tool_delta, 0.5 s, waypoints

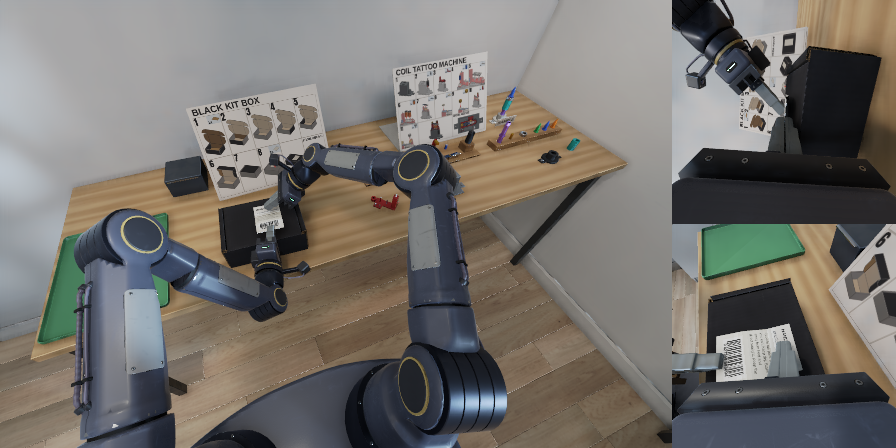R -199 649 586, -71 70 -8, -12 0 99, 0. L -180 650 493, -12 9 99, 2 100 -9, 0. Base. Camera 746, 0 78 62, 100 0 0

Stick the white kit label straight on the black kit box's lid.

R497500503500499500500 L500498500500500501515 B500500500
